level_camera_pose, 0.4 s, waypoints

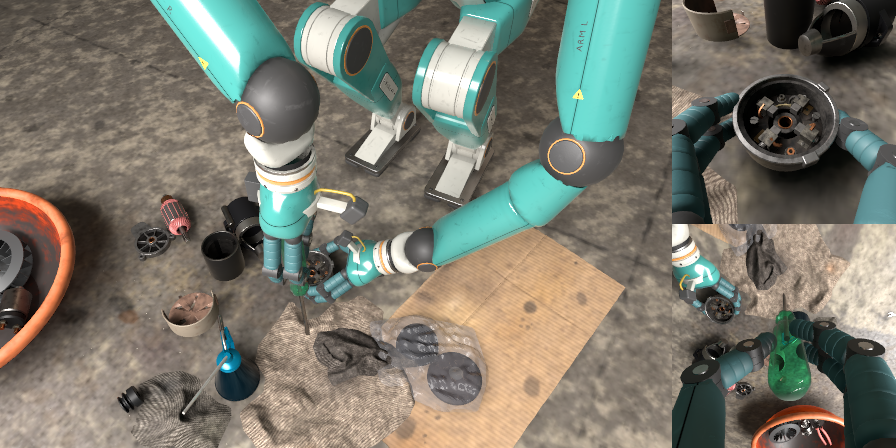R -66 510 357, -2 100 -1, -27 -2 -96, 13, tips 0 -15 145, 12 12 145, -12 18 146. L -73 810 540, -85 50 17, 21 3 98, 72, tips 0 46 145, 12 -43 146, -12 -43 146. Camera 846, -3 78 63, 100 4 0
R484627339498600499473498404013t500500500i500500500m500500500 L482703385415550517521503598072t500500500i500500500m500500500

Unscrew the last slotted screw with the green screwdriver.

R482627338497600499425497434000t500527486i500480490m500472487 L482705385415551517521502598058t500466492i500529495m500528495
